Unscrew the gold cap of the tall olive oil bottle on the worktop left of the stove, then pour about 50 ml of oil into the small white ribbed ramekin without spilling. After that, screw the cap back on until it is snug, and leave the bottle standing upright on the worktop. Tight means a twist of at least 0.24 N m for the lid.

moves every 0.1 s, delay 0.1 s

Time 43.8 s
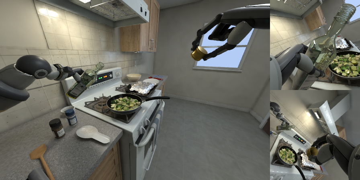C522 R542500316469577557451436560025t513521604i521557605m506558605r491536547l481535542e616511224 L441537364534583544505545411058t513497606i518424607m504429607r490426602l477425592e376550276 E528522

L561498487502511496500
L561498487501511495500
L561498487501511495500
L560498486501511495500
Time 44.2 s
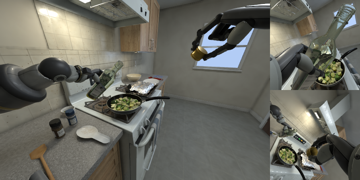C522 R542500316469577557451436560025t513521604i521557605m506558605r491536547l482535542e616511224 L467536358547579539494547412058t513497606i518424607m504429607r490426602l477425592e380543286 E528522

L560499486501511495500
L561500485501510495500
Rt505532486 L561500485500510495500e525478534
L560500485500511495500e528477532
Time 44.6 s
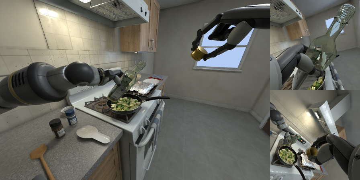C522 R542501316469577557451436560025t513521604i521557605m506558605r491536547l482535542e616511224 L494537352559575531485548414058t513497606i517424607m504429607r490426602l476425592e389535300 E528522

L559500485500512495500e532478531
L559502485499512495500e536482531
L553501487499511495500e535487527
L544500488499509495500e530493522
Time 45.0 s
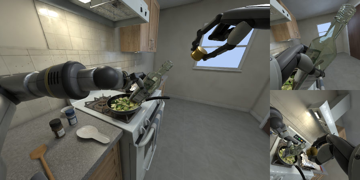C522 R542501316469577556451436560025t514521604i521558605m506558605r491536547l481535542e615511224 L519538346569570519474549417058t513497606i517424607m504429607r490426602l476425592e403528313 E528522

L532497489500507496500e525496516
L523495490500505497500e518494510
L513493492501503499500
L506492493
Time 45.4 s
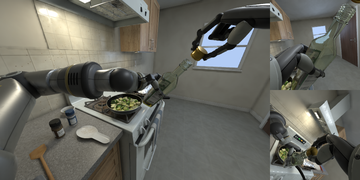C522 R542500316469577557451436560025t514521604i521558605m506558605r491536547l481535542e615511224 L530536342573567513470549418058t513497606i517424607m504429607r490426602l476425592e412525318 E528522

L501494496501500500500
Li501508501r499500501l501503501
hold
Lr500502501
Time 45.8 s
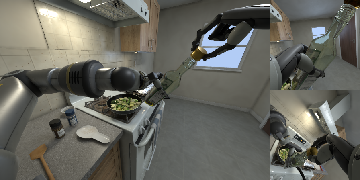C522 R542501316469577556451436560025t514521604i521558605m506558605r491536547l481535542e616511224 L531535341573567513470550419058t513497606i517424607m504429607r489426603l477425592e412525319 E528522

Lt498468497r501504499l501504501
R499500500499500500500t503532487m499486495
R499501502498500499500 L499499500501500501500
R499502503 Lt498467497i501509501r500497500l501503501
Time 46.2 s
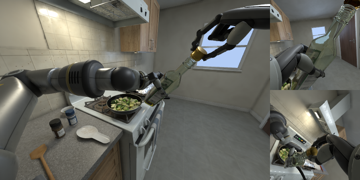C522 R542501317470578555451437561024t514521604i521558605m505558605r491536547l481535542e615511225 L531535341573567513470550419058t513497606i518424607m503429607r490427602l477426592e412525319 E528522

R499504503
R499505502 L500498499501500500500r500499500
R498505502 Lr500505500
R498504503
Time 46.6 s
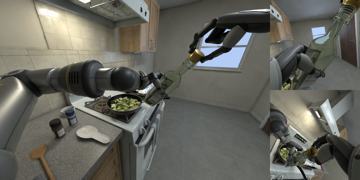C522 R542503318470578555451438561024t514521604i521558605m505558605r491536547l481535542e615511226 L531535341573567514470550419058t513497606i518424607m503429607r490426603l477425592e412525319 E528522

R498504503 Lr500502500
R498504503t503531487 Lr500497499
R498505503
R498505503t504530488 L500498499r500501500
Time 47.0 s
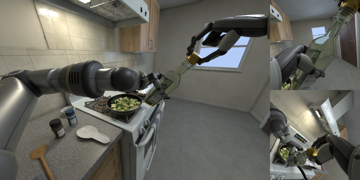C522 R541504319470578555451438561024t513521604i521557605m505558606r491536547l481535542e615511227 L530535341573566514470550419058t513497606i517424607m503429607r489425602l477426592e412525319 E528522

R501498499 L499498499
R502495497i496483494 L499499500
Lr500499500
hold
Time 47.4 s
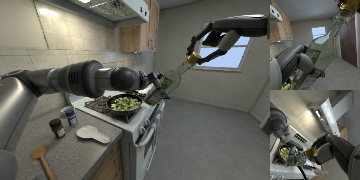C522 R541504319470578555451438561025t513521604i520558605m505558606r491536547l481535542e615512227 L530535341573567514470550419058t513497606i517424607m503429607r489426602l477426592e412525319 E528522

R500500500
Lr500502500
R500500499t503531487i498482494m500485494
R499501500
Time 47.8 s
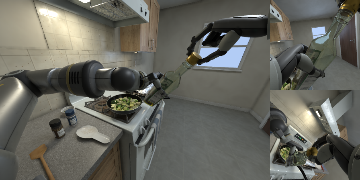C522 R541504319470578555451438561025t514521604i519558605m505558606r491536547l482535542e615512226 L530535341573567514470550419058t513497606i517424607m503429607r489426602l477426592e412525319 E528522

R499503502 Lr500499500l500503501
R498503502
R499503502
R499502501 Lr500501500l501503501
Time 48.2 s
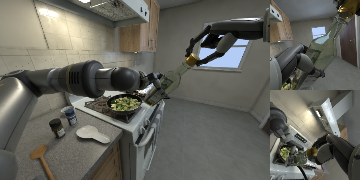C522 R541505320470578555451438561025t514521604i519558605m505558606r491536547l481535542e615512227 L530535341573567514470550419058t513497606i517424607m503429607r489425602l476426592e412525319 E528522

R499502501
R499502501
R499503502
R499503502
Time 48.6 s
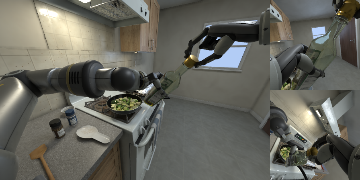C522 R540506320470578555451438561025t514521604i519558605m505557606r491536547l481535542e615512228 L530536341573567514470550419058t513497606i517424607m503429607r489426602l476426592e412525319 E528522

R499503501t502532487m500485494
R499503501
R500499499 L499498499
R500499499
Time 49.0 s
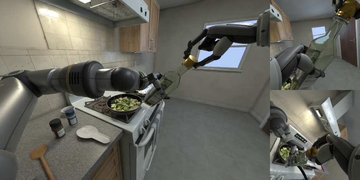C522 R540506321470578555451438561025t514521604i519558605m505557605r491536547l482535542e615512228 L530536342573567514470550419058t513497606i517424607m503429607r489426602l476426592e412525319 E528522

hold
hold
hold
hold
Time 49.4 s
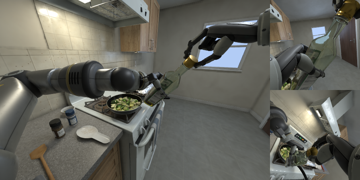C522 R540506320470578555451438561025t514521604i519558605m505557605r491536547l482535542e615512228 L530536341573567514470550419058t513497606i517424607m503429607r489426602l476426592e412525319 E528522

R500500500496509506500
R500501500493518513500t501532487
R499501499491525518500e497495502
R500500499489529520500e498505514 Lt497467498r500499500
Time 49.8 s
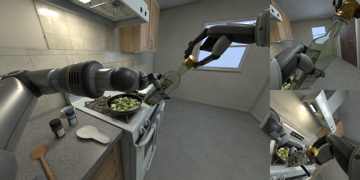C522 R540506320470578555476438574025t511521604i519557605m505558606r491536547l481535542e614509227 L530536342573567514470550419058t513497606i517424607m503429607r489426602l476426592e412525319 E528522

R500501501488532523500
R499500501487535526500
R498499499485539528500 L499498499r500502500
R499500499484540528500
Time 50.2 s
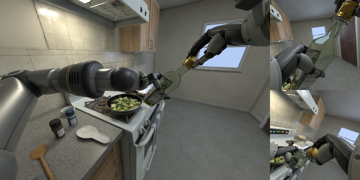C522 R540506321469577555537456582024t509521604i519557605m505558606r491536547l482535542e609505234 L530536341573567514470550419058t512497606i518424607m503429607r489426602l476426592e412525319 E528522

R499501500484541528500t507532487i498484494m500484493e471470520
R500501500484541529500 Lt498467497r500499500
R498500499484541529500e468473516 Le499499500
R499501499484540528500t508532487
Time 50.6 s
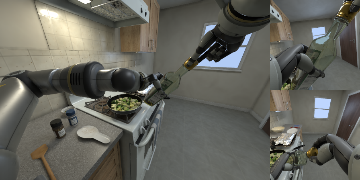C522 R540507321470577555588500548025t509521604i519557605m506558606r491536547l482535542e597494243 L531536342573567514470550419058t512497606i518424607m503429607r489425602l476425592e412525319 E528522

R500500501484540528500t509533486 Lr500502500
R499499500485540528500e473488517
R498499498485541528500e476486508
R499499499485541528500t507534485i498483494 Lt499467497r500499500l500504501
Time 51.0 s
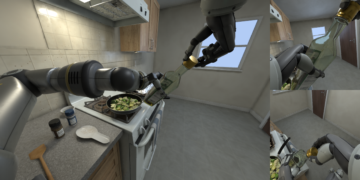C522 R540506320470578555590543488025t511521604i519557605m506558605r491536547l482535542e585487248 L530535341574566514470550419058t512497606i518424607m503429607r489426602l476425592e412525319 E528522

R500501501485540528500i498482494m499483493e484497512
R501501502485540529500 L500500501500499501500
R500499500485540529500e494503509 L500498499r500502500l501503501
R499499499485540528500
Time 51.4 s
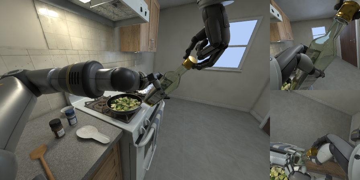C522 R540506321470578555542563434025t512521604i520558605m506558605r491536547l482535542e581488253 L530536342573567514470550419058t512497606i518424607m503429607r489425602l476425592e412525319 E528522

R500500500485540528500
R501501500485540529500t506533486m499484493 Lt499467498r500499500
R501500500485540529500
R500499499484540528500
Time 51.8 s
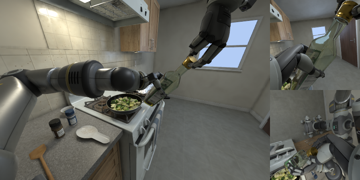C522 R540506321470578555471548417025t513521604i520558605m505558605r491536547l482535542e586492253 L530536341573567514470550419058t512497606i518424607m503429607r489425602l476425592e412525318 E528522

R499500500485538527500 Lt500467498r500502500
R500501500487534524500e525510483
R501500500489528520500
R500499499492522516500 Lr500499500
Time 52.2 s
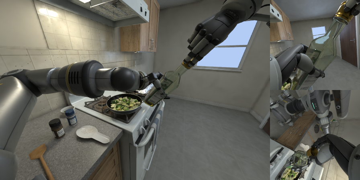C522 R540506321470578555423514438024t510521604i520557605m505558605r491536547l482535542e595497248 L530536341573567514470550419058t513498606i518424607m503429607r489426602l477426592e412525318 E528522

R499500500494517512500
R500501500496512509500
R500500500497508506500t513532486i497484494 Lr500502500l500503501
hold
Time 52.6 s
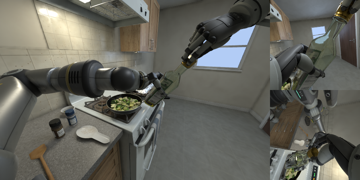C522 R540506321470578555412499453024t506522603i520556605m506559605r491536547l482535542e600499244 L530536341573567513470549418058t513498606i518424607m504429607r489426602l476426592e412525318 E528522

Rt516531487
R499500500500501501500 Lr500498500
hold
Lr500499500
